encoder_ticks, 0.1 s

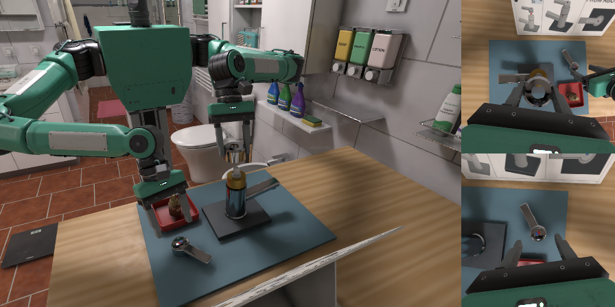R joints 74 33 -82 91 -123 73 50, 712 -133 77, 43 8 -90, 19 -98 0, 69. L joints 86 26 -79 96 -112 85 53, 674 55 212, 39 -10 -92, -26 -97 0, 56. Torso joints 684. Base. Camera 1172 -239 531, -76 43 -49, 49 87 1
2895,2423,1116,3089,652,2874,2616,69,3031,2348,1148,3136,779,3018,2651,56,684,0,0,2048

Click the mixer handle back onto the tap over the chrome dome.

2879,2409,1110,3055,643,2848,2600,56,3030,2334,1146,3103,776,3008,2633,46,684,0,0,2048
